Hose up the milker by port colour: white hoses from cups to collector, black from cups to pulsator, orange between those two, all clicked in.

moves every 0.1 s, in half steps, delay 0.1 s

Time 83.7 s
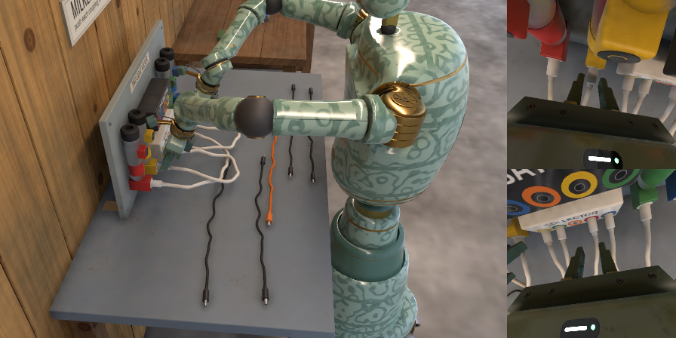C540 R453716570458591503508501600027e515640623 L440725525458591504508500600027e504647471

R551500524502532501500 L565468472500466500500
R573500534502548501500 L581486463498454499500
R584500539500554500500 L587498456498446499500
R587500542500556500500 L590500455498442499500
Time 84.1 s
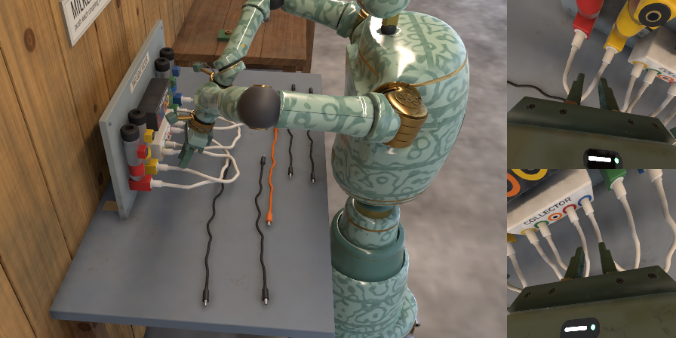C540 R467717576460590516539500592027e517636626 L456719518459591491477500597027e507636464

R589500543501558498500 L592500455498442499500
R590500541501558498500 L592498455500444500500
R588502540503556499500 L590498455500444500500
R590500541502556501500 L592500454499442497500
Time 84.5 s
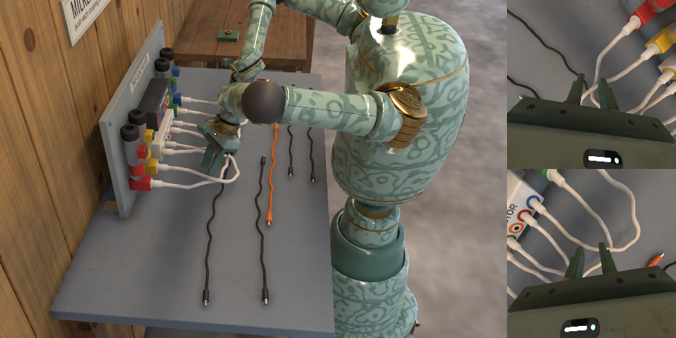C540 R486717585470590531573500569027e519634630 L475719508465591475440499580027e508632461

R590500539500558500500 L593500456499442497500
R592500540501558498500 L595498459498442499500
R592502540501558498500 L593498458498442499500
R591504537501556498500 L593502458499442497500
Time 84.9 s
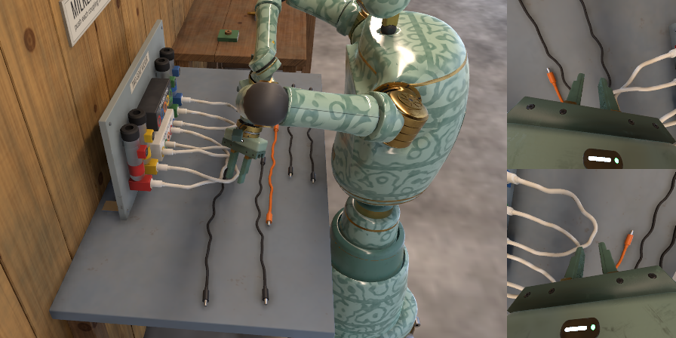C540 R505717593485591540594501534027e522635635 L495719499479591464413499549027e509632457

R584514533501552498500 L587514462499446497500
R576530530501548498500 L577528468498452499500e498540474
R560554523501538498500 L560554475498464499500
R543572516501526498500 L543572482501474498500
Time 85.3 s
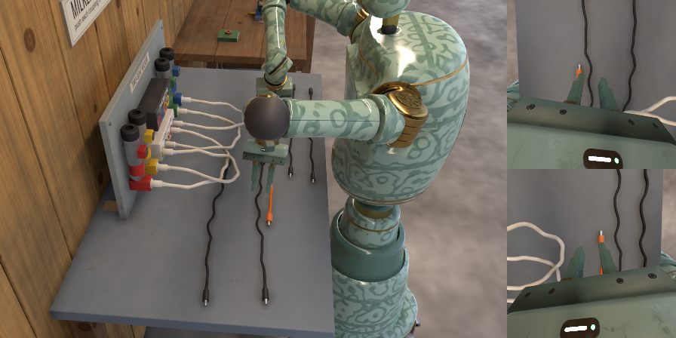C540 R520724599500591542600500500027e524643641 L511725493492591458401500517027e509640453

R527564508500516500500 L526566489501484498500
R515544505500508500500e501540504 L514544494500490500500
R508520502500504500500 L509522497
R504506501
